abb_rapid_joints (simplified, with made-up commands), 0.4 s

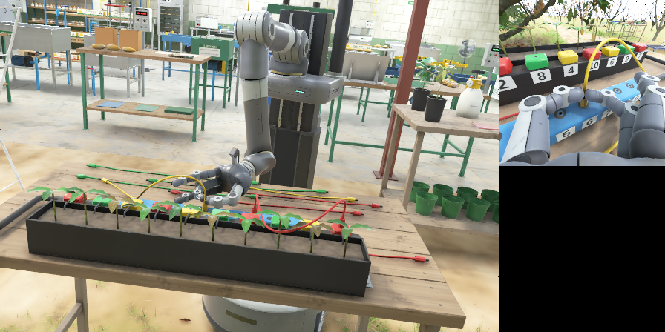R joints -2 76 7 112 47 -105 118, 696 24 71, 97 -15 -21, -16 -99 0, 0, tips 0 -9 159, 30 99 174, 0 15 159, -30 99 174. Torso joints 875. Base. Camera 1640 534 572, -87 -36 -34, -41 91 9
MoveAbsJ [-1.9,75.5,7.4,112.2,47.3,-105.4,118.2], v10, fine, tool0;
g_MoveTo 0.5;
Set_thumb [0.0,-8.8,159.3];
Set_index [30.3,99.1,173.8];
Set_middle [0.0,15.0,159.0];
Set_ring [-30.3,99.2,173.9];
Set_torso [875.1];
Set_base [0.0,0.0,0.0];

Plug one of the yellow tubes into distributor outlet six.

MoveAbsJ [-2.0,75.5,7.5,112.2,47.5,-105.3,118.0], v10, fine, tool0;
g_MoveTo 17.1;
Set_thumb [0.0,-23.9,159.3];
Set_index [30.3,122.0,159.9];
Set_middle [0.0,22.0,160.0];
Set_ring [-30.3,120.1,160.9];
Set_base [-0.1,0.0,0.0];
